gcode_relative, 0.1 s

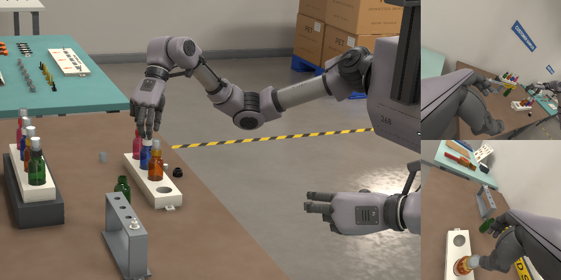R 553 -443 184, 0 0 -100, 77 64 0, 49, tips 15 15 124, 23 79 125, 5 79 125, -11 40 66, -27 38 59. L 500 202 251, -26 -90 -34, -96 28 0, 63, tips 15 -8 124, 24 -85 125, 5 -85 125, -11 -41 66, -27 -38 59. Base. Camera 1327 1052 787, -51 -79 -35, -85 52 5

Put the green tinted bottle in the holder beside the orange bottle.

T1 G91 G1 X17.4 Y13.4 Z-4.6 A0.0 B0.0 C0.0 S56.8
T2 G91 G1 X0.0 Y0.0 Z0.0 A0.0 B0.0 C0.0 S63.0
